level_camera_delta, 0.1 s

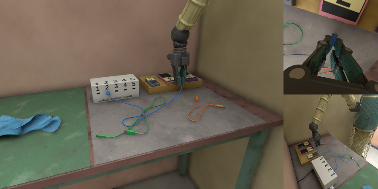R 189 319 845, 5 99 -11, 95 -1 31, 11. Camera 394, -1 42 91, 100 1 0

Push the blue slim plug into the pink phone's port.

R496507511501500500490
